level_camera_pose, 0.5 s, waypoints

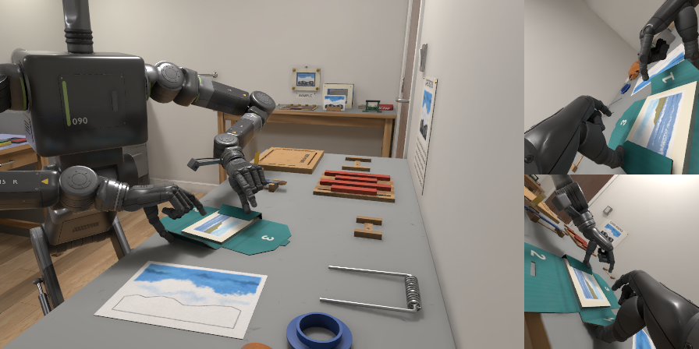R -165 335 749, 58 81 8, 76 -57 30, 49, tips 15 3 125, 15 91 125, 6 44 75, -10 40 66, -21 39 59. L -28 331 842, 34 80 -49, -20 57 80, 40, tips 15 -12 121, 15 -91 126, 6 -44 75, -10 -41 66, -21 -39 60. Base. Camera 1177, 0 29 96, 100 0 0
R459584437558581508576443530049t500500500i500500500m500500500r500500500l500500500 L493583460534580451480557580040t500500500i500500500m500500500r500500500l500500500 B500500500

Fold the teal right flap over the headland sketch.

R464579445558581508576443530049t500501500i500499500r500499500 L493585461534580451480557579059t503520499
